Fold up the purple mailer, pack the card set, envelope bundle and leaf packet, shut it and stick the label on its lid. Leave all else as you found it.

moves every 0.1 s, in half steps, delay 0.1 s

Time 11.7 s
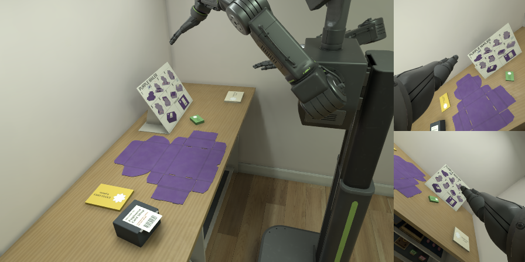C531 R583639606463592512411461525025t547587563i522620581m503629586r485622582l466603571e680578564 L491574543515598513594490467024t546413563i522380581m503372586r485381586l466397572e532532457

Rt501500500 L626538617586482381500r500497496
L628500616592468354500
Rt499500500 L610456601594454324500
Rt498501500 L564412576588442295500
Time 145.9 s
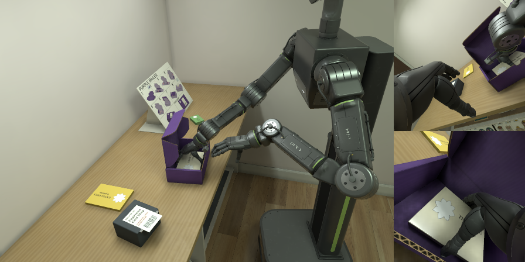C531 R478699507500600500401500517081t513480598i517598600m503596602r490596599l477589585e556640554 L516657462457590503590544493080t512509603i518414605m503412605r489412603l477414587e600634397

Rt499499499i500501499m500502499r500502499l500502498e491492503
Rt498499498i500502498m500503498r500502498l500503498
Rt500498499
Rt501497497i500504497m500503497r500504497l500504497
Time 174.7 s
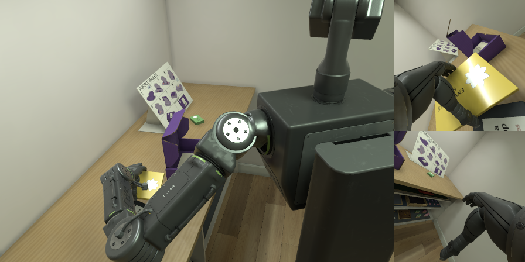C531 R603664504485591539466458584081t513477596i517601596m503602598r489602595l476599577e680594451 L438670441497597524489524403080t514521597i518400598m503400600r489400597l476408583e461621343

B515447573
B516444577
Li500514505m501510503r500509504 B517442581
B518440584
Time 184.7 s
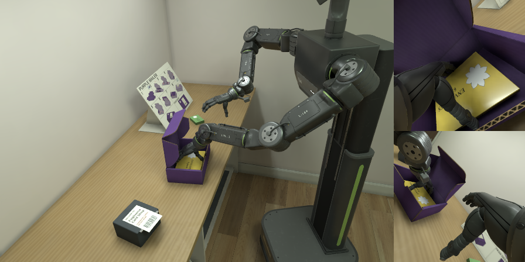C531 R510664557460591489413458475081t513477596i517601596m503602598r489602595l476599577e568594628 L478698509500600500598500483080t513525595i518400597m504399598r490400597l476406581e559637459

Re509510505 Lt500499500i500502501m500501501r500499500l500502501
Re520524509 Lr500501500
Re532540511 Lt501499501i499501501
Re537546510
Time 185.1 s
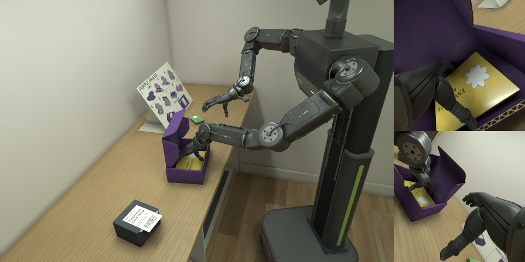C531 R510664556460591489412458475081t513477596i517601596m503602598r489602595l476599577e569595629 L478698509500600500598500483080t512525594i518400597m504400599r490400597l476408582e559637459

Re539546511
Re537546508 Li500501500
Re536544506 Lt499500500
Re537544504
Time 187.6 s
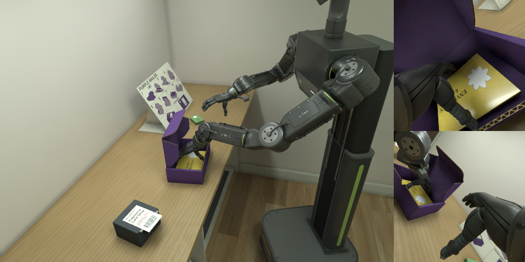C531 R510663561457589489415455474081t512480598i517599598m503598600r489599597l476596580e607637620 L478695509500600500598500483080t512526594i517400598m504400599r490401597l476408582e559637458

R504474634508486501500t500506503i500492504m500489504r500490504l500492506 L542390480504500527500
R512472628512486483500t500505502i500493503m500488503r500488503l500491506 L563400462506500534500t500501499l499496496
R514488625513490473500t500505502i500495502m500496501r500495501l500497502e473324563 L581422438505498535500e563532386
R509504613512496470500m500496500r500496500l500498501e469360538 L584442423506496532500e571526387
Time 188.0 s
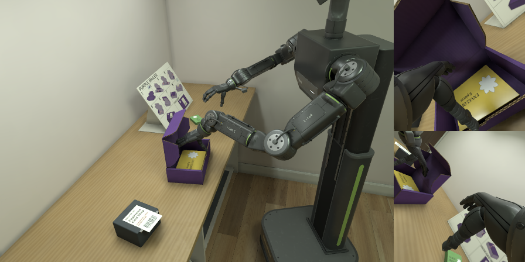C531 R510660584454588488419453466081t512489603i517589604m503587605r489587602l476587586e611615634 L483678507488599502598512483080t512526594i517396595m503395596r490395593l476400576e563639446

R503512581508500477500t500502501i500496501l500497501e478426516 L565466437504498520500
Ri500496501e497484503 L538484462503498511500
R500502519t500502500e515530494
R502500507t500503501e527556488 L506500496
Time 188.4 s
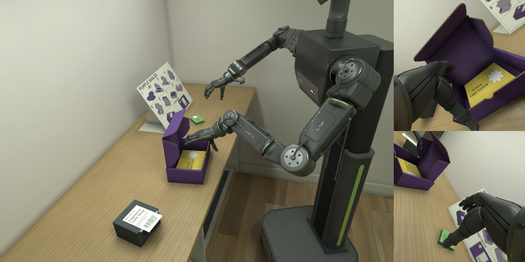C531 R511661598466594491414466462080t512492604i517584605m503583605r489584602l477581589e608598638 L493671498474596504595527485080t512526594i517396595m503395596r490395593l475399575e572642431

Rt500508502i500497501m500498501e534578480
Rt500502500i500500499m500500501e535594470
Ri500500499e535612457
Ri500502499m500499500r500499500e531622445 L503498497
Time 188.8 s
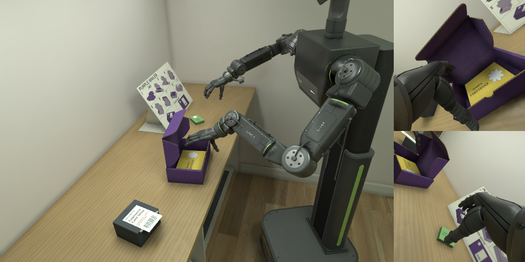C531 R511661600467594492414467463072t512497605i517582606m503582606r489583602l477580590e613609636 L493671497473596504595527485080t512526594i517396595m503395596r490395593l475399575e573643431

R487508513503498492500t500501500i500499500m500500499e496586461 L520494471501500503500
R467524537504496480500t500501500i500499500m500499499e451530490 L543488434502498507500
R436534548508494469500e399482513 L560484400501496509500
R409540546512492464500e363482506 L566484383501494509500
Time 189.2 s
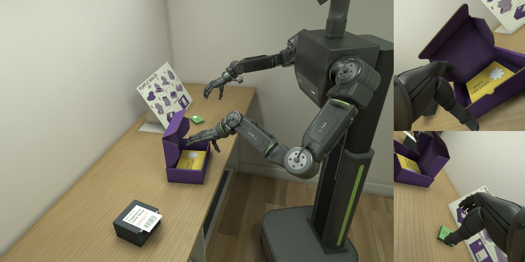C531 R509662601470595492413470461073t512497605i517582605m503582605r489583602l477581589e614623629 L496670494472596504595528485080t512526594i517396595m503395596r490395593l475399575e575643427

R393538538513492462500l500502499e344504480 L564484376501494509500
R385536529512490464500e339526453 L562484371501494509500
R403526519510492470500 L561484366501494509500
R439514507508494482500l499502499 L560482362501494509500
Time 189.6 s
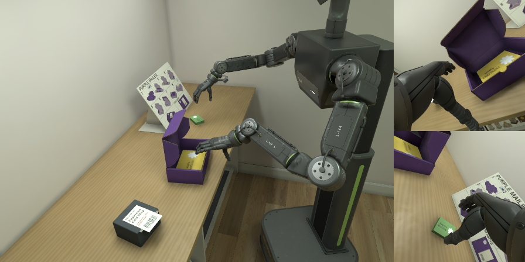C531 R494670608491600496411490456072t512497605i517582605m503582605r489583602l477581589e592623628 L505667475467594504594534489080t512526594i517396595m503395596r490395593l475399575e588639410

L561482360501494511500
L563482361500494513500
L555484385500496513500
L535490427
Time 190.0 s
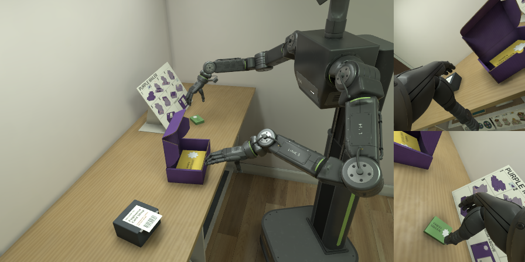C531 R486672610499600499411499454072t512497605i517582605m503582605r489583602l477580590e581625623 L514665453461592504592539492080t512526594i517396595m503395596r490395593l475399575e605628394

hold
R498500499 L503498491
hold
hold
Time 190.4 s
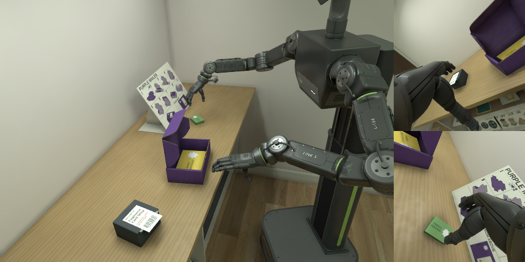C531 R486672609499600500411499454072t512497605i517582605m503582605r489583602l477580590e580625623 L518663444458591503590542493080t512526594i517396595m503395596r490395593l475399575e612621389

hold
hold
R503498497
R503498497
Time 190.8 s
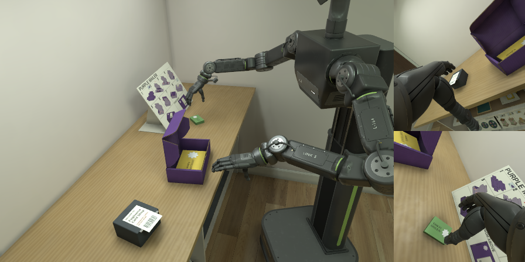C531 R486672609499600500411499454072t512497605i517582605m503582605r489583602l477580590e580625623 L518663444458591503590542493080t512526594i517396595m503395596r490395593l475399575e612620389

hold
hold
hold
R501534503500498500500
R498570506
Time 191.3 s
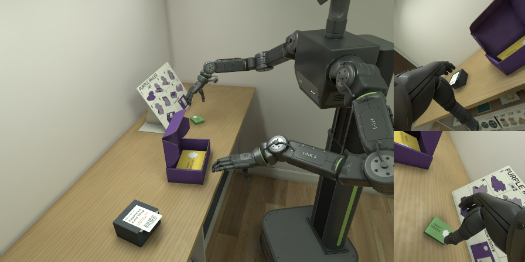C531 R486672609499600500411499454072t512497605i517582605m503582605r489583602l477580590e580625623 L518663444458591503590542493080t512526594i517396595m503395596r490395593l475399575e612621389

R497598508
R498602506500498500500
R499592504
R501582503
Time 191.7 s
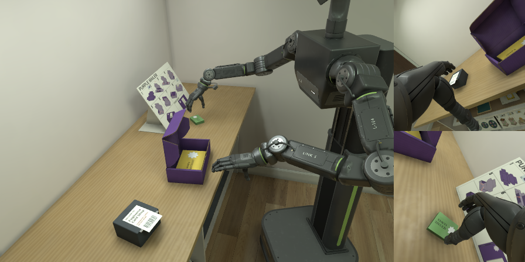C531 R486684610499600499412499453072t512497605i517582605m503582605r489583602l477580590e579630619 L518663444458591503590542493080t512526594i517396595m503395596r490395593l475399575e612621389

R502572501
R502564501
R503544499
hold
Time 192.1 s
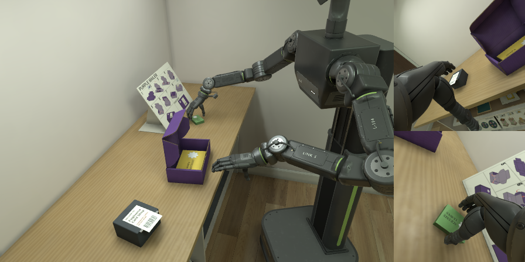C531 R486697611499600499412499452072t512497605i517582605m503582605r489583602l477580590e576635614 L518663444458591503590542493080t512526594i517396595m503395596r490395593l475399575e612621389

R502506501
hold
hold
hold
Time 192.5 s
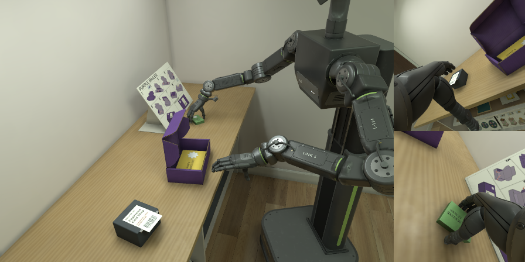C531 R486700611499600500412499452072t512497605i517582605m503582605r489583602l477580590e575636612 L518663444458591503590542493080t512526594i517396595m503395596r490395593l475399575e612621389

hold
hold
R500498500
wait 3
R500500500t500503500i500497500m500497500r500497500l500499500
Rt500504501i500497501m500498501r500493500l500497501
Rt500509501i500495501m500497501
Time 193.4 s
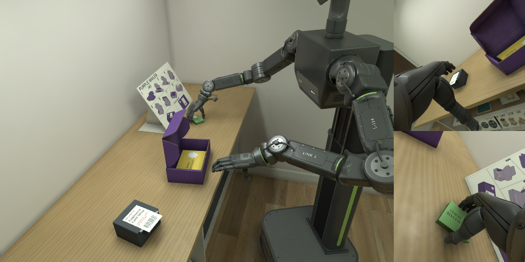C531 R485700611499600500412499452069t512499605i517580605m503580605r489581602l478578590e575636612 L518663444458591503590542493080t512526594i517396595m503395596r490395593l475399575e612621389

Rt500504500i500495500m500495500l499497501
R503500499t500501499i500497499r500495500
Rt500502499i500496500m500495500r500495500l499497500
R502500501499498502500i500495500m500495500r500495500l499498499
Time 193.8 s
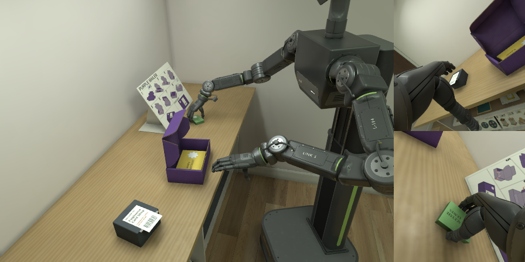C531 R485700611499600500412499452059t513504605i517575605m503575605r489574602l477572593e575636612 L518663444458591503590542493080t512526594i517396595m503395596r490395593l475399575e612621389

R502500501t500506500i500495500m500495500r500495500
Ri500496500m500495500r500495500
Rt499500500i500501500m500495500r500499500l500498499
Rt500503500i500499500m501500500
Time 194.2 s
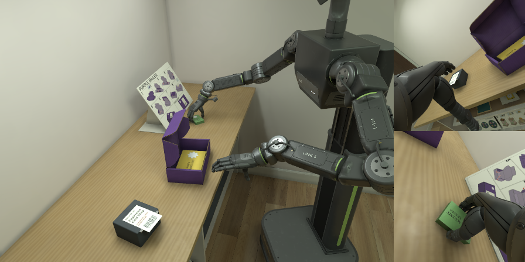C531 R485700611499600499412499452052t513505604i517570605m503570605r489569602l477570592e575636611 L518663444458591503590542493080t512526594i517396595m503395596r490395593l475399575e612621389

R502500501t500509500i500496500m500500499r500499500l500498500
Rt500513500i500494500m500499500
Rm500497500
R501500498l500499500
Rt500511499
R501486498
R503464499
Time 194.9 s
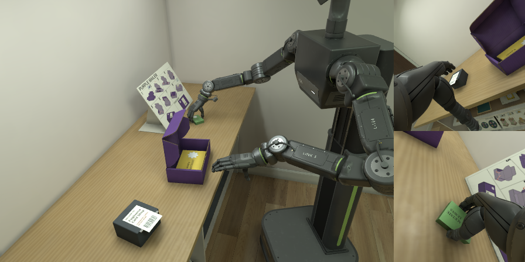C531 R485700611499600499412499452051t513507605i517570606m504570605r489570602l477567591e574636611 L518663444458591503590542493080t512526594i517396595m503395596r490395593l475399575e612621389

R503432497
R509402492499502502500
R521394473499504508500
R542406444497510516500
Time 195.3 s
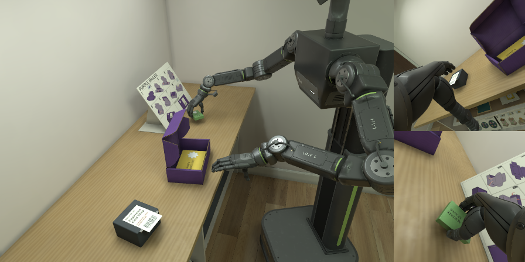C531 R485690610498600500412498452050t513507605i517570606m504570605r489570602l477567591e577633615 L518663444458591503590542493080t512526594i517396595m503395596r490395593l475399575e612621389

R555428411494514523500
R563448386493516529500
R556460369489518532500
R544468359489520534500
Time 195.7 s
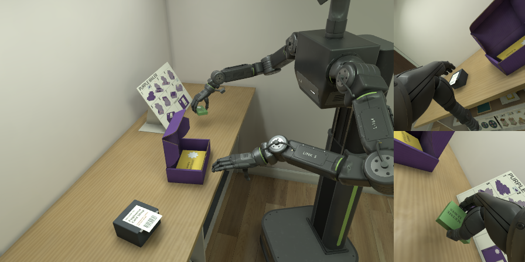C531 R493679597486599499410487459050t513507605i517570606m504570605r489570602l477567591e590630623 L518663444458591503590542493080t512526594i517396595m503395596r490395593l475399575e612621389

R531474354486524535500
R521478353486526535500
R517478354486526535500
R518478354487526532500
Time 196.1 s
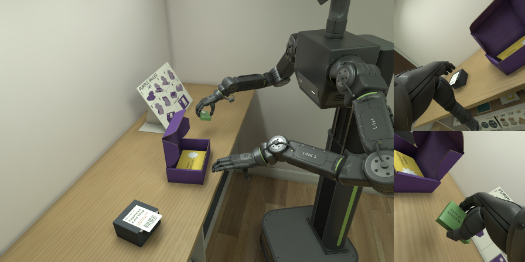C531 R497675574467594495410467472050t513507605i517570606m504570605r489570602l477567591e600643614 L518663444458591503590542493080t512526594i517396595m503395596r490395593l475399575e611621389

R526476357489524528500
R537474361489522522500
R539474368492520512500e536546358
R532478372493518502500e504528392
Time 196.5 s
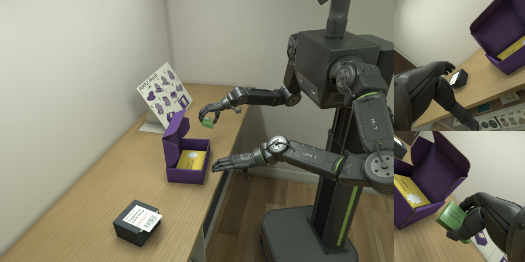C531 R501671551453588495413453486050t513507605i517570606m504570605r489570602l477567591e608659588 L518663444458591503590542493080t512526594i517396595m503395596r490395593l475399575e611621389

R507488376496520488500e455516420
R475500378497522478500e403506430
R445510381498524468500e363494425
R425518383500526462500e352480401
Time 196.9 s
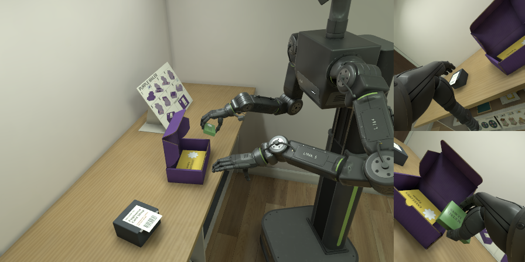C531 R501670531458591497409458498050t513507605i517570606m504570605r489570602l477567591e605663572 L518663444458591503590542493080t512526594i517396595m503395596r490395593l475399575e611621389

R414520383499526460500t499510499i500494499r501498500e347462389
R413520381499526458500e344442392
R428514400499522466500e365436418
R455506439499514477500e411452452
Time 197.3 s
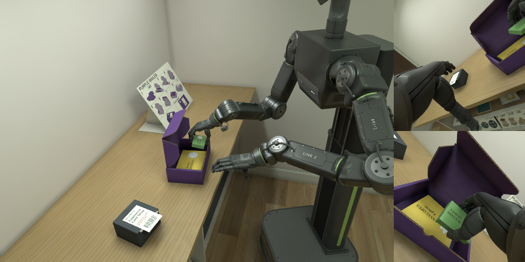C531 R488674512480598502403480512050t513507604i517570605m504570605r490570602l477567591e581658556 L518664444458591503590542493080t512526594i517396595m503395596r490395593l475399575e611621389

Re456474479
R497500497
hold
hold
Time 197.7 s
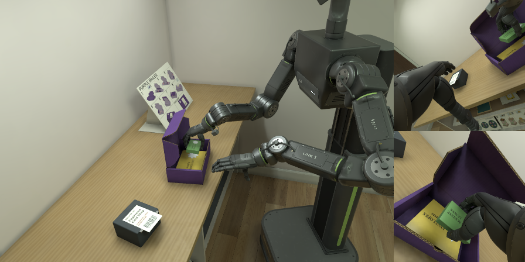C531 R484675506487599502402487516050t513507604i517570605m504570605r490570602l477567591e570652550 L518663444458591503590542493080t512526594i517396595m503395596r490395593l475399575e612621389

R482518503499500491500e470484507
R466536506496500482500e447468514
R461558510497502478500e440464516
R468568513497502482500e457472509
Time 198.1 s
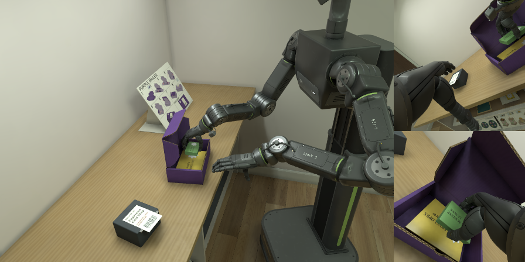C531 R481678506492600501402492516050t513507604i517570605m504570605r490570602l477567591e566651550 L518663444458591503590542493080t512526594i517396595m503395596r490395593l475399575e612621389

R482570509
R494564504
R501548503498500499500
R503530503t500508500i500496500
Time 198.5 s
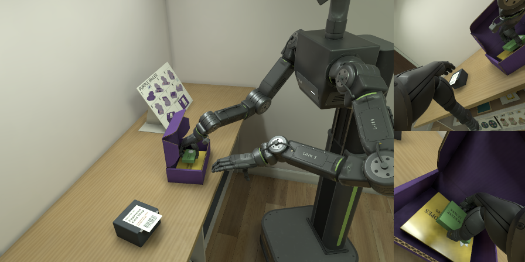C531 R478689507499600501402499517050t513507604i517570605m504570605r490570602l477567591e561647551 L518663444458591503590542493080t512526594i517396595m503395596r490395593l475399575e612621389

R501514503t500503500i500499500m500499500r500499500
R501506503t500499500i500501500m500501500r500501500l500501500e492494506
Rt500499500i500501500m500502500r500502500l500502500
Rm500501500r500501500l500501500
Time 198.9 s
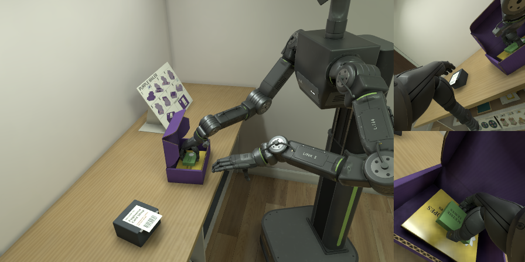C531 R478693507499600500401499517053t513505604i517571605m504571605r490571602l477567591e562647551 L518663444458591503590542493080t512526594i517396595m503395596r490395593l475399575e612621389

Rt500499500i500501500m500501500r500501500l500501500
R501500503t500497500i500503500m500503500r500503500l500503500
hold
Rt500499500r500503500l500505500
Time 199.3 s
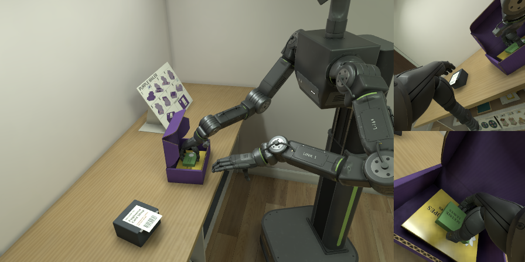C531 R478693507499600500401499517057t513503604i517573605m504573605r490573602l477570591e561647552 L518663444458591503590542493080t512526594i517396595m503395596r490395593l475399575e612620389

Rl500506500
Rt500499500i500503500m500502500r500503500l500506499
hold
hold
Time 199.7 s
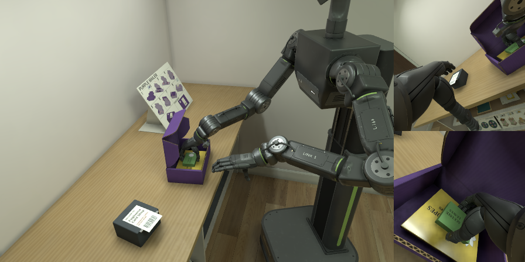C531 R478693507499600500401499517061t513502604i518576605m504575605r490576602l477577591e561647552 L518663444458591503590542493080t512526594i517396595m503395596r490395593l475399575e612620389

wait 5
R503500503
hold
hold
hold
hold
Re478486522
Re457472541
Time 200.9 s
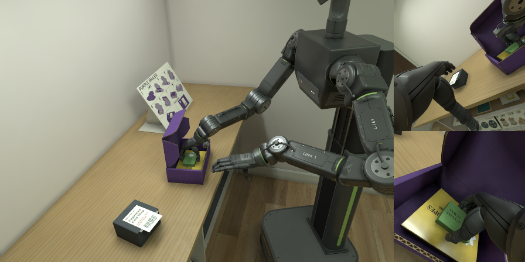C531 R478693507499600500401499517062t513502604i518577605m504576605r490577602l478576591e561647552 L518663444458591503590542493080t512526594i517396595m503395596r490395593l475399575e612620389

Re439456556
Re436444555
Re434434546
Re435428538
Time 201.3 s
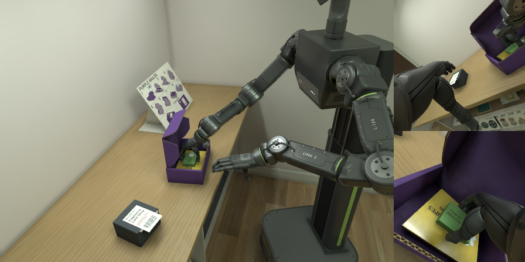C531 R478693507498600500401498517062t513502604i518577605m504576605r490577602l478576591e554642559 L518663444458591503590542493080t512526594i517396595m503395596r490395593l475399575e612621389

Re439422526
Re440418516
Re444414505
Re449412496
